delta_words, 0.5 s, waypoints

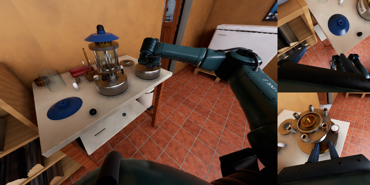R 76 252 560, 16 70 69, 97 0 -23, 29. L -436 197 110, 1 91 42, 100 0 -3, 110. Base. Camera 344, 0 64 77, 100 0 0

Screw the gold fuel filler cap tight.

R left 1 down 1 cw 27 close 11 L right 0 tipaway 0 B500500500
